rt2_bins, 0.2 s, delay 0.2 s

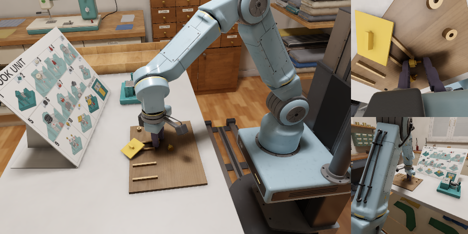R 529 132 24, 0 0 -100, -48 -88 0, 27. Camera 533 727 542, -8 -81 -59, -99 12 -3

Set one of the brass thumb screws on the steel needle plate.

0 128 128 128 128 128 128 190
